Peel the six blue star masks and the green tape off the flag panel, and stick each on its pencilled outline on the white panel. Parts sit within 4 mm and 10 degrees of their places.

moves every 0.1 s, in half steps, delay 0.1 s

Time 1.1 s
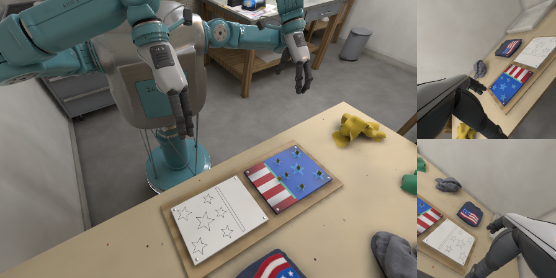C549 R483569328500600500536500407096t515488623i521606624m504606625e404542339 L564591391500600500464500593096t515512623i521394624m504394625e578590464

hold
B500500494
B501501480
B503502462
B504502448
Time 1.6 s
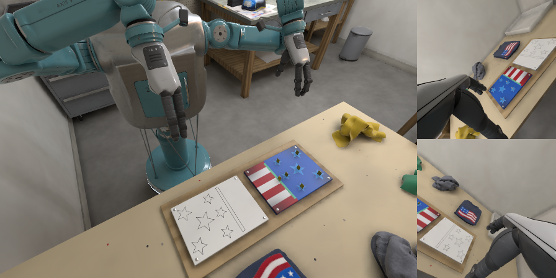C549 R478569326500600500533500405096t515488623i521606624m504606625e402542340 L562591386500600500467500595096t515512623i521394624m504394625e579590461

B504502441
B504502442
B503502450
B502502465
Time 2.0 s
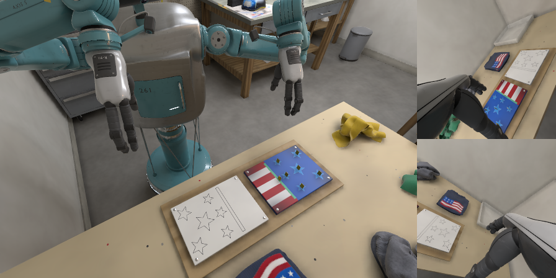C549 R458569320500600500516500401096t515488623i521606624m504606625e385542347 L550591365500600500484500599096t515512623i521394624m504394625e580590436

B501501483
hold
hold
hold
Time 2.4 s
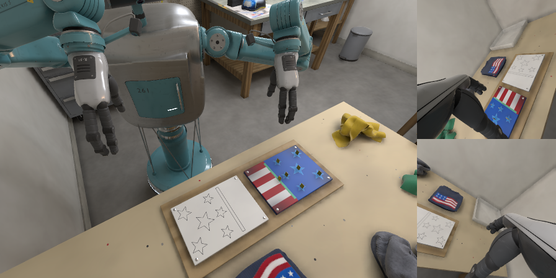C549 R452570319500600500511500401096t515488623i521606624m504606625e379542350 L547591360500600500489500599096t515512623i521394624m504394625e580590426

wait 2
Li499500500m500504500
Li498500500m500524497
Li496500500m501550480
Li495500500m502554456
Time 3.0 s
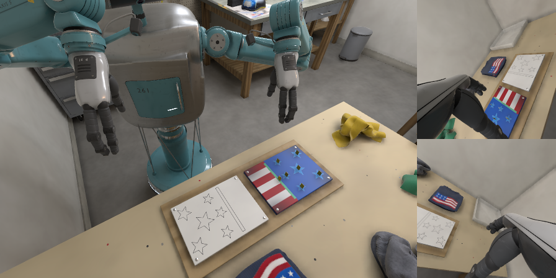C549 R452569319500600500511500401096t515488623i521606624m504606625e379542350 L547591360500600500489500599096t515512623i520394624m504402625e580590427

Lm501534457
Lm501512474
hold
Lm500501495
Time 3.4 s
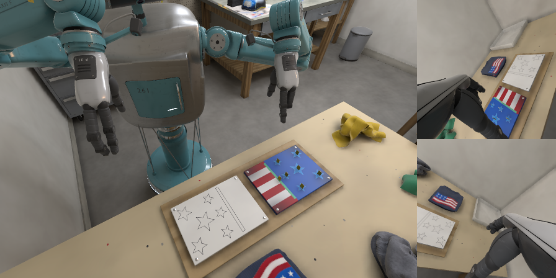C549 R452569319500600500511500401096t515488623i521606624m504606625e379542350 L547591360500600500489500599071t515512623i516396624m506455580e580590427

Lt500499501i500503501
R496500504 L509514487497512496500t500493501i500508501
R491498509 L519534471493526492500t500489502i500513501e491546504
R485498517 L525546463490534488500t500487501e487556509
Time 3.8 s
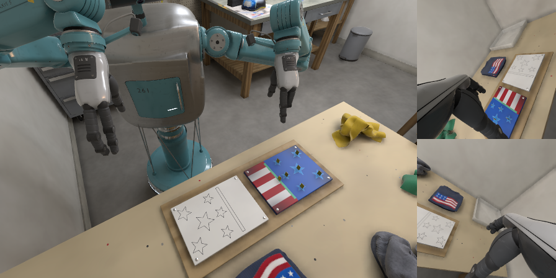C549 R452569320500600500511500401096t515488623i521606624m504606625e379542350 L547592359501600499492501600067t515511623i515400626m506456575e579592426

R477496527 L528546463488536487500t500490500e483556507
R468494536 L528544463488536487500i500506499e481554502
R463494542e463486515 L528544463488534487500t500495498i500510499
R458494548e454476524 L528544463488534487500t500491500i500511500
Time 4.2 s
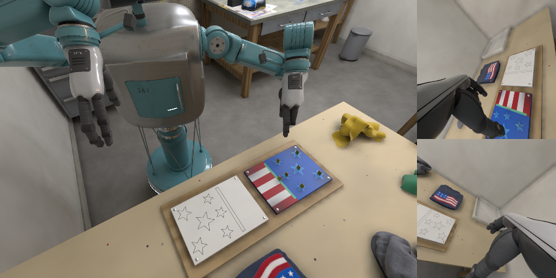C549 R447569325500600500511500401096t515488623i521606624m504606625e374541351 L553602351508599491518508598048t515497625i515412626m506456575e576603428

R455492553e453478526 L528546463488536487500t500487500i500512500
R451492556e451482527 L528546463489536486500t500488500i500512500
R452492554e447478534 L528546463491536487500t500490500i500512500
R452492554e448478536 L528544463488536487500t500491500i500512500
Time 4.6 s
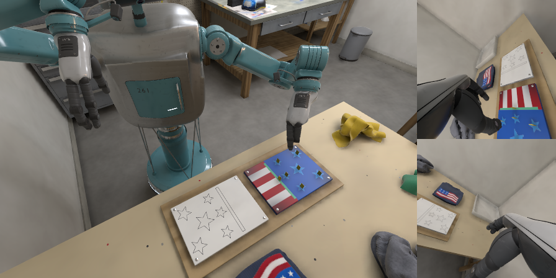C549 R438567336500600499511499401096t515488623i521606624m504606625e364537356 L559611342513597480543513589028t515485624i516427626m506457575e573610428

R451492556 L528546463488536487500t500491500i500505500
R456492552 L528546463488534487500t500490500i500505500
R459492546 L528544463488534487500t500499500i500504499
R464494540 L527544464488536487500t501491497i502514496m500500498
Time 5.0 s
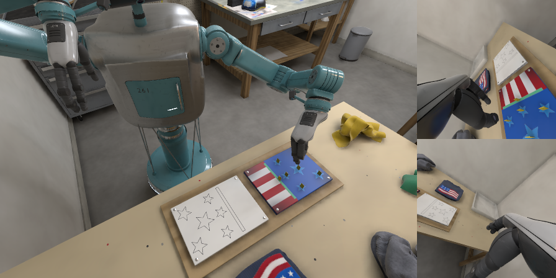C549 R428566347500600499511499401096t515488623i521606624m504606625e354534363 L565621334515594469566514574012t515474624i516436626m506457574e571613426

R468496536 L526546466490536488500t500497500i500501500m501500500
R478496525 L521552472494526490500
R486496515 L514560482495514493500t499499501m500500501
R494498508 L506544492497506496500t500493498i500506498m500500499
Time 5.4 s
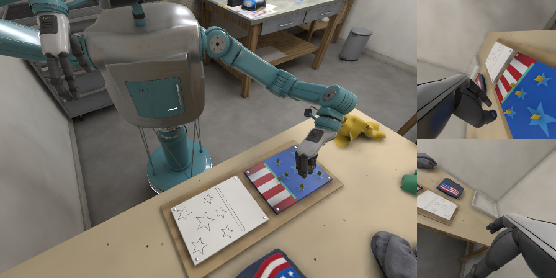C549 R421565354500600500511500401096t515488623i521606624m504606625e348534367 L571631326513591460582513556005t516469624i516441625m507457574e570615420

R498500504 L503518499t500499500i500499500m499500500
L500502500
Li499495501
L500500500
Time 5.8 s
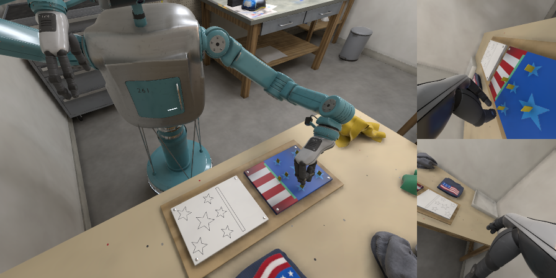C549 R421564356500600500511500401096t515488623i521606624m504606625e348534367 L571637325513590458584512553003t515467624i516441625m506456574e568617420

hold
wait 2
L499514502
L499528502500498500500
L499532502
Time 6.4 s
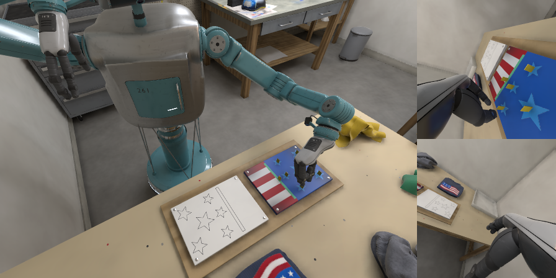C549 R421565356500600500511500401096t515488623i521606624m504606625e348534367 L571637325513590458584512553005t515468624i515439625m506456574e568617420

L499522502
L500512500
L500504500
hold
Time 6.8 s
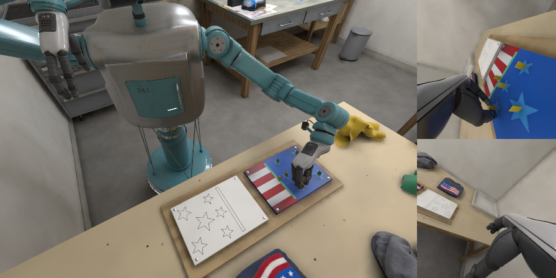C549 R421565356500600500511500401096t515488623i521606624m504606625e348534367 L571642326514590459583512554005t515468624i515439625m506456574e567619421

hold
Lt500495500i501504500
hold
Lt500495500i500504500
Lt500496500i500504500
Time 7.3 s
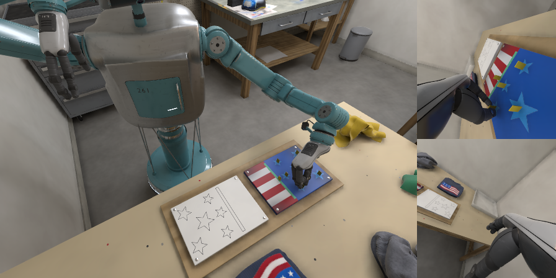C549 R421565355500600500511500401096t515488623i521606624m504606625e348534367 L571642326514590459583512554000t515464624i516443625m506456574e567619421

Lt500496500i500504500m501500500
Lt500496500i501505500
Lt500496500i501504500
Lt500497499i501504499m500500499
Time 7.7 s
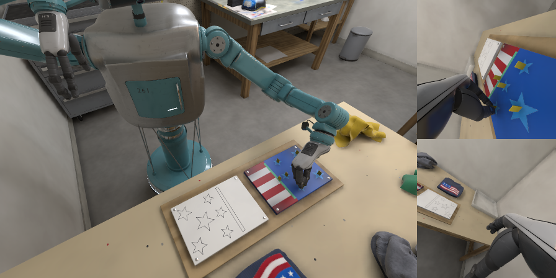C549 R421565356500600500511500401096t515488623i521606624m504606625e348534367 L571642326514590459583512554000t515460625i516446626m506456574e567619421

Lt500493497i501508496m500500497
Lt501490496i502511495
L498500499502500496500t501490496m500500497
L495496497507500490500t501489496m500500497
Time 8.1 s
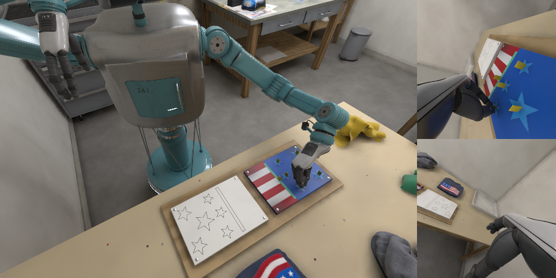C549 R421565355500600500511500401096t515488623i521606624m504606625e348534367 L571642326514590459583512554000t515459624i517448625m507456572e567619421

L493480496508500488500i501511496m500500497
L495458497m500500497
L478454486
L444470469499500502500m500500497
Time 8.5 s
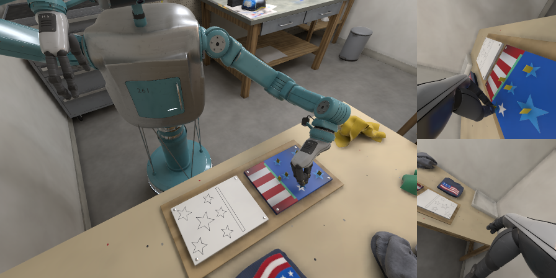C549 R421565355500600500511500401096t515488623i521606624m504606625e348534367 L570637325519591462584505555000t515458624i517448625m507456568e569616419

L414488452498500504500
L402498446t502490496m500500497
L400500445496500503500
L399500447496502503500
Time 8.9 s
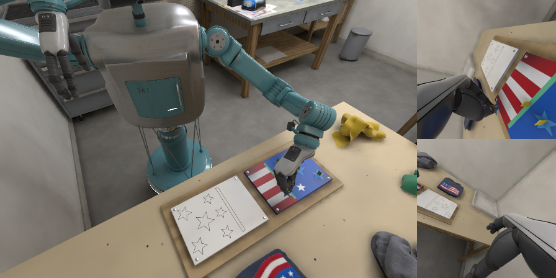C549 R421565355500600500511500401096t515488623i521606624m504606625e348534367 L552634315518591462584506554000t515459624i517448625m507456565e566617411

L397500446496502504500i502510496m500499498
L398502444
L398502444498500504500e444518438
L400502445498500504500e440516438
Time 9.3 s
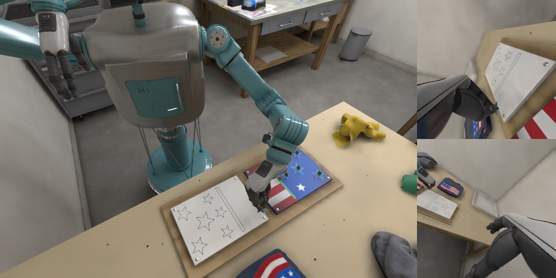C549 R421565356500600500511500401096t515488623i521606624m504606625e348534367 L531635303516590460584509554000t515459624i517448625m507455563e557621399

L405504449498500504500
L415508455496500503500
L438510468
L471506486
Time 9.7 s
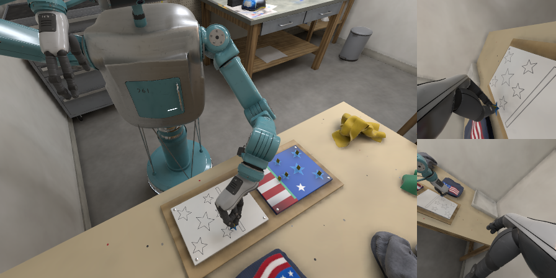C549 R421564355500600500511500401096t515488623i521606624m504606625e348534367 L512636293514590459584512554000t515459624i517448625m507455563e545623387

hold
hold
L500500500
hold
hold
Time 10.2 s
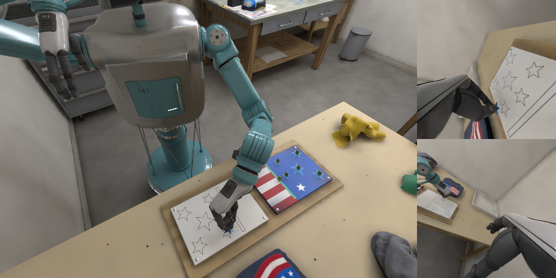C549 R421565355500600500511500401096t515488623i521606624m504606625e348534367 L510636292514590458583512554000t515459624i517448625m507455563e542624385

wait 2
L500518500497500505500
L501536503495500511500
L501536503495500509500
L500524500
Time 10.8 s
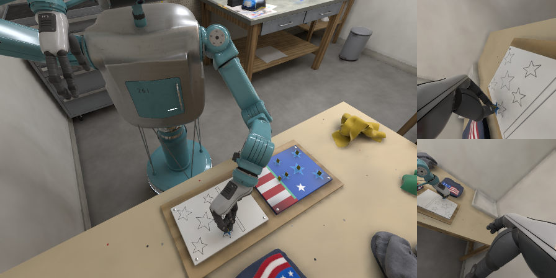C549 R421565355500600500511500401096t515488623i521606624m504606625e348534367 L510640292510590457583516553000t515459624i517448625m507455563e542626387

L498512499
L500506500
hold
hold
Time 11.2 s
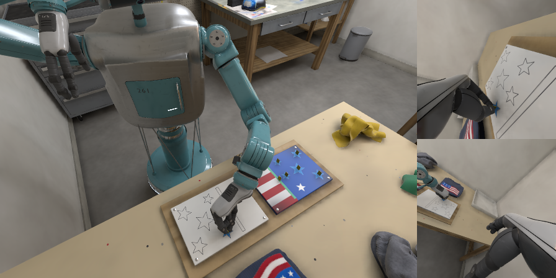C549 R421564356500600500511500401096t515488623i521606624m504606625e348534367 L510643292509589456583518553000t515459624i517448625m507455563e542628389

Lt501495498i500505498
Lt500501500i500501500
Li500499500
Lt500502500i500499500
Lt500502500i500498500
Lt500503500i500497500
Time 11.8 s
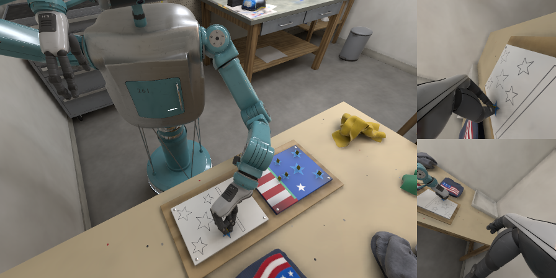C549 R421565356500600500511500401096t515488623i521606624m504606625e348534367 L510643292509589456583518553000t515460624i517446625m507455563e542628389

Lt500505500i499493499m500501504
Lt500505501i499494500
Lm500501508
Lt500503501
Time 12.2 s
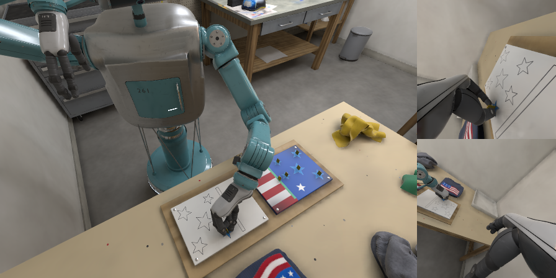C549 R421565356500600500511500401096t515488623i521606624m504606625e348534367 L510643292509589456583518553002t515465624i516441625m507456566e542628389

hold
Lm500500502
Lt501502500m500500502
Lm500500502
Lm499500502
L500486500
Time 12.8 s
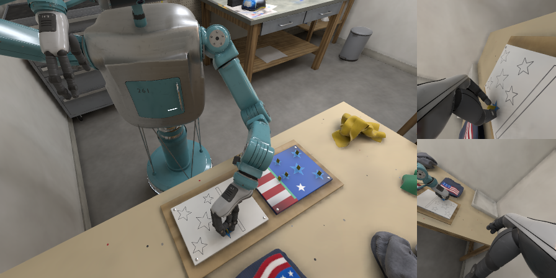C549 R421565356500600500511500401096t515488623i521606624m504606625e348534367 L510643292509589456583518553005t515467624i516439625m507457573e542628389

L500462500m500500501
L512452515
L534464540t500499500
L553482563501500498500
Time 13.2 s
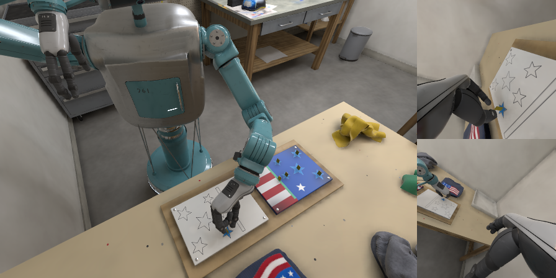C549 R420565355500600500511500401096t515488623i521606624m504606625e348534367 L510637293509589456583518553005t516468624i516439625m506457574e544626388

L564494577
L568500582502500496500
L570500583e550496583
L569500584503500499500e546492586
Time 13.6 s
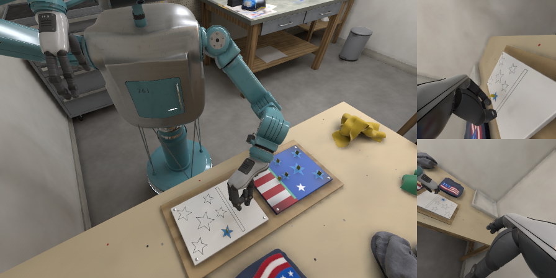C549 R421565356500600500511500401096t515488623i521606624m504606625e348534367 L523635308511589456583516553005t516467624i516439625m507457574e555626402

L569502584503500499500e543486591
L569502584e538482593
L572500584504500497500e530480591
L572500584e520484589
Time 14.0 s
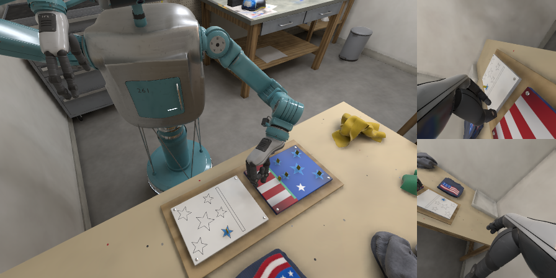C549 R421564355500600500511500401096t515488623i521606624m504606625e348534367 L537635326511589457583515554005t516467624i516439625m507457574e564623421

L572502584e506490586
L568506579502500496500e495500576
L560508571
L544510551
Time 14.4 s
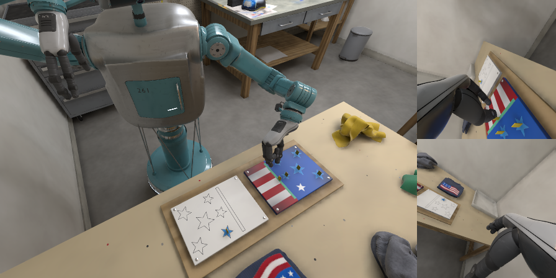C549 R421564356500600500511500401096t515488623i521606624m504606625e348534367 L552635344513590457583513553005t516467624i516439625m507457574e565622439

L521506524
hold
L502502501
hold
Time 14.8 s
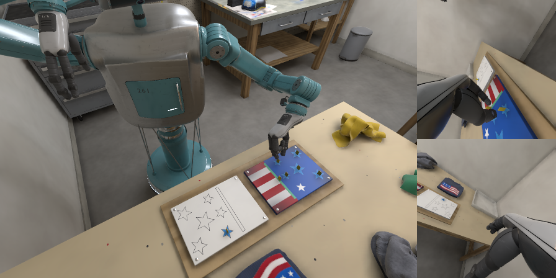C549 R421565355500600500511500401096t515488623i521606624m504606625e348534367 L558636350514590458584513554005t516467624i516439625m507457574e564623445

L500510500
L500524500
L500532500
L500530500
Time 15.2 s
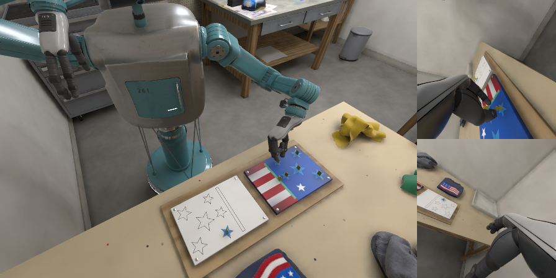C549 R421565355500600500511500401096t515488623i521606624m504606625e348534367 L558639350514590458583512554005t516467624i516439625m507457574e563623445

L500520500
hold
hold
hold
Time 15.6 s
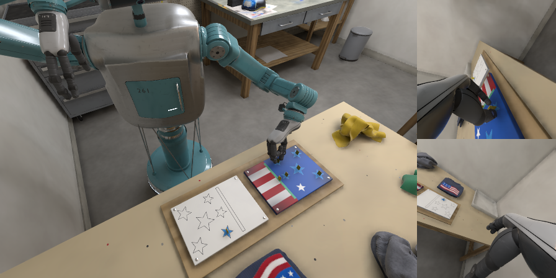C549 R421565356500600500511500401096t515488623i521606624m504606625e348534367 L558643350514590458583512554005t516467624i516439625m507457574e561625446

Lt499495500i500505500
hold
Lt500495500i501505500
Lt500495500i501505500
Lt500495500i500505500
